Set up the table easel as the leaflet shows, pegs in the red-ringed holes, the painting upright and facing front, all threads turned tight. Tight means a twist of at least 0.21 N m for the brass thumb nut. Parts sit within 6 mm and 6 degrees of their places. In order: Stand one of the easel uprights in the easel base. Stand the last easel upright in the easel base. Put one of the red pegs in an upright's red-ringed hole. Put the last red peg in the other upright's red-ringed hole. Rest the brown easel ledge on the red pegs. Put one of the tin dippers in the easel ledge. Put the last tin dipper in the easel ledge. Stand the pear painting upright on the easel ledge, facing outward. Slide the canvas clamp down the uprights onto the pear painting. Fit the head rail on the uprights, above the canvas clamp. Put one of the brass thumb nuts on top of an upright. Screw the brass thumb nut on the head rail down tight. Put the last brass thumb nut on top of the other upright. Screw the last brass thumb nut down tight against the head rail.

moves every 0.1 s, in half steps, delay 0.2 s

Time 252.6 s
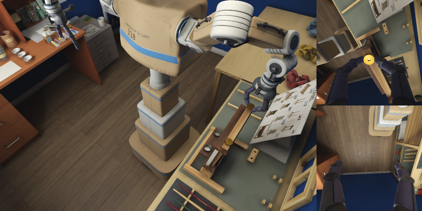C552 R388641461500600500573500432126t500426646i500574647e385572516 L585677383490599507530510405021t500519646i500481646e543580376

L500496504t500492497
hold
L500496504500506500500t500488496i500515495
L500498504496538502500t500479491i500528487
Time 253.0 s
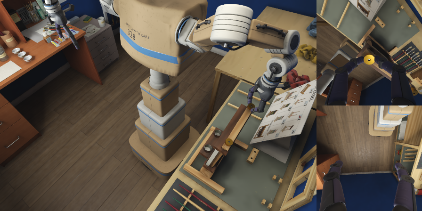C552 R388641461500600500573500432126t500426646i500574647e385572516 L585677383490599507509508401021t500519646i500481646e543580376

L500496504493572507500t500470484i500540476
L500496504491592507500e500506496
L500496504491594507500t500471485i500539477
L500496504491596507500t500472486i500538479
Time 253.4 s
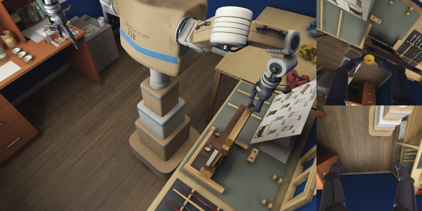C552 R388641461500600500573500432126t500426646i500574647e386572516 L585677383490599507467504406019t500518646i500482646e543581375

L501496506491596507500t500473486i500537479
L501496506489594507500
L500496504489596507500t500473487
L502496504491594507500
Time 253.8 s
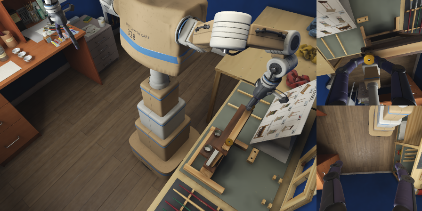C552 R388641461500600500573500432126t500426646i500574647e385572516 L585677383490599507415496447019t500518645i500482646e543583373

L502496504491596507500i500537480e498506496
L500496504491598507500
L500496504491590507500
L500496504494558505500
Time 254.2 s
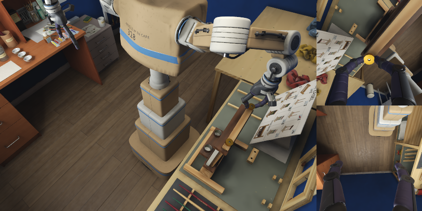C552 R388642461500600500573500432126t500426646i500574647e386572516 L585677383490599507401490512019t500518646i500482646e542585372

L500496504496526502500
Lt500474487i500536480
hold
Lt500477489i500534482
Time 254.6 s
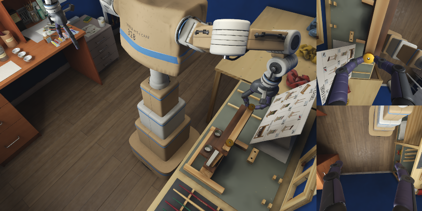C552 R388641461500600500573500432126t500426646i500574647e386572516 L586677384490599507408488537018t500516645i500482646e543586371

L498496500500506502500t500479490i500533483
L500498500496534504500
L500498500494558505500i500532483
L498498500494546503500t500480491i500532484
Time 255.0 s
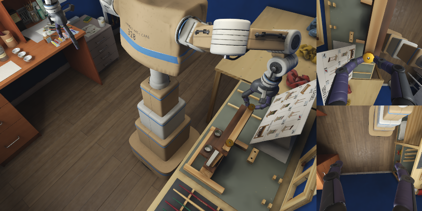C552 R388642461500600500573500432126t500426646i500574647e386572515 L586677383490599508412488546018t500516645i500482646e543586371

L496498498496520502500
hold
hold
Lt500484493i500523489
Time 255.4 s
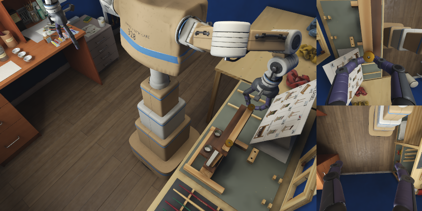C552 R388642461500600500573500432126t500426646i500574647e386572515 L586677383490599508423488563017t500516645i500483646e543587371

L496498500500498500500t500494498i500508497
L496498498500492500500t500501500i500499500
L496498496500486500500t500503500i500497500
L494498497500482500500t500505500i500496500
L494498497502472498500t500508500i500493500
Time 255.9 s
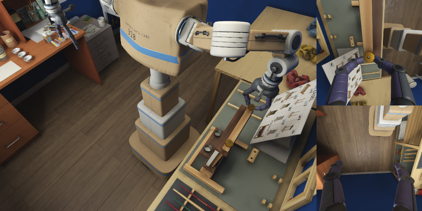C552 R388642461500600500573500432126t500426646i500574647e386572515 L586677383490599508420488559022t500519645i500480646e543587371

L496498498506446495500t500508500i500493500
L498498500508418495500i500495500
L500496502507404493500t500502500i500499500e501484512
L500496502509400493500
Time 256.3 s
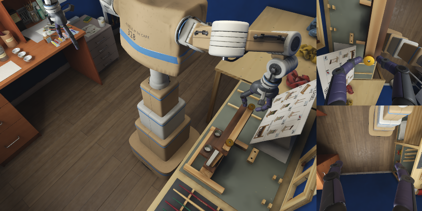C552 R388642461500600500573500432126t500426646i500574647e386572516 L585677382490599508404488526038t500527646i500473646e542586371

L498496502509402493500
L498498502511400493500
L498498502509400493500
L500496502509408493500
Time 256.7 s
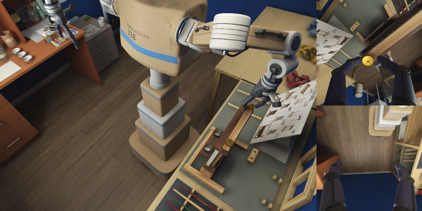C552 R388641461500600500573500432126t500426646i500574647e386572516 L585677382490599507410494458037t500528646i500474646e542583373

L500496504506440495500
hold
hold
hold
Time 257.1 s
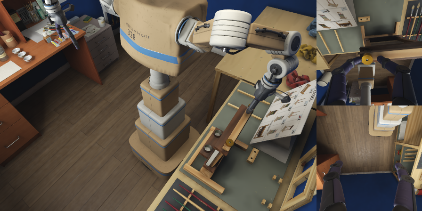C552 R388641461500600500573500432126t500426646i500574647e386572516 L585677382490599507437499423037t500528646i500474646e543582374

L503498508504474496500t500489500i500510500
L507498511505452493500t500493498i500511497
L505498510504460496500t500498500i500503500e503492508
Lt500500501i500501500e503492506
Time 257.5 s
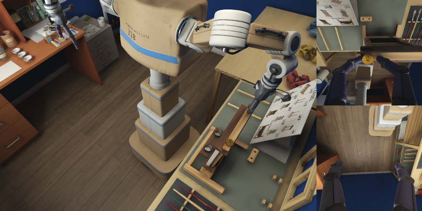C552 R388641461500600500573500432126t500426646i500574647e386572516 L585677382491599508450502413026t500521645i500479646e542582374

L500496504500496500500t500485496i500518494
L500496504500504500500t500473489i500536482
L500498504498524502500t500467482i500544472
L500496504494548505500
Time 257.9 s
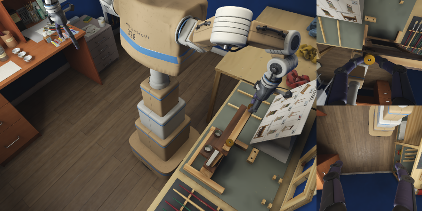C552 R388641461500600500573500432126t500426646i500574647e386572516 L586677383491599507457503410022t500520646i500481646e543581375

L500496504494558505500i500544472
L498496504494558505500t500472485i500540475
L495494507496538502500t500482491i500526484
L496496504t500486494i500520490
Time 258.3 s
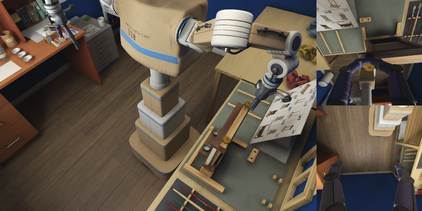C552 R388641461500600500573500432126t500426646i500574647e386572516 L586677382491599508431499428000t500507640i500497639e543582374

Lt500491497i500513495
Lt500494499i500509497
Lt500496499i500506498
L501498506500500500500t500501500i500499500
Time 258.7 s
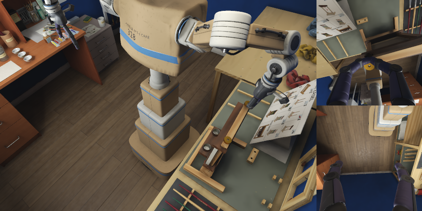C552 R388641461500600500573500432126t500426646i500574647e386572516 L586677382491599508423498436000t500508642i500496641e543583374

Lt500512502i500487503
Lt500518503i500478505
L498498504t500517503i500476505
Li500482503
Li500493500
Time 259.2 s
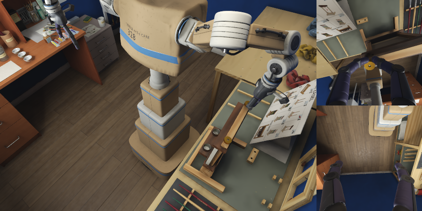C552 R388641461500600500573500432126t500426646i500574647e386572516 L586677383491599508423498436022t500521645i500483645e543583374

Li500499500
hold
hold
hold
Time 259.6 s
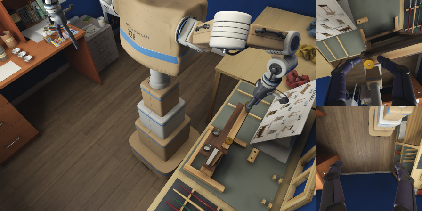C552 R388641461500600500573500432126t500426646i500574647e386572516 L586677383491599508423498436039t500528646i500472647e542583374

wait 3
L497496508498496502500
L493496515498490502500
L492496517500482500500
L492496517502474500500
L495496513504460498500
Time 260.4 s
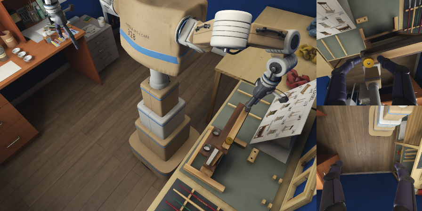C552 R388641461500600500573500432126t500426646i500574647e386572516 L585677384490599507425497434038t500528646i500473647e543582374

L497498508506446497500
L498498504508420495500
L500498504511396493500
L500496504513382493500e499486512
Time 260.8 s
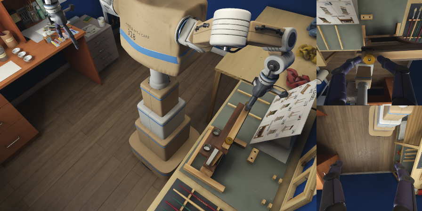C552 R388641461500600500573500432126t500426646i500574647e386572516 L584677386489599506451500413038t500528646i500473647e543581375

L500496504511384493500
L500496502511382493500
L500496502513380493500
L500498502513382493500
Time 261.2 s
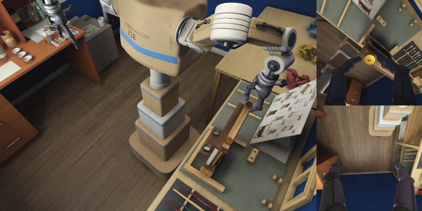C552 R388641461500600500573500432126t500426646i500574647e386572516 L584677386489599506530509405038t500528646i500473647e543579377

L500498502513388493500
L500496504508428495500
L500496504502472498500
hold
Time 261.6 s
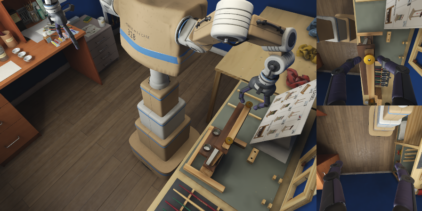C552 R388641461500600500573500432126t500426646i500574647e386572516 L584677385489599507589513456038t500528646i500473647e544578378

hold
hold
L498498502t500489500i500511500
Lt500491498i500512497
Lt500496500i500504500
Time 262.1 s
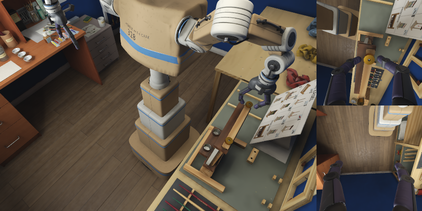C552 R388641461500600500573500432126t500426646i500574647e386572516 L584677385489599506591512461035t500526646i500474647e543578378

L500498504502500500500t500498499i500502499
Lt500484495i500520493
L500496504500504500500t500472487i500537481
L500496504496524500500t500467482i500545472
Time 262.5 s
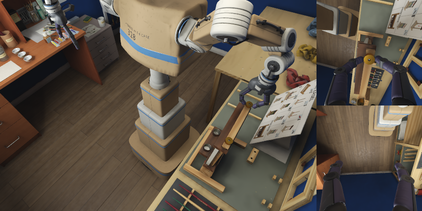C552 R388641461500600500573500432126t500426646i500574647e386572516 L584677385489599507591513461026t500521646i500479646e543578378

L500496504494546503500
L501496506494558505500e498500500
L501496508494558505500
L503496508496538502500t500472485
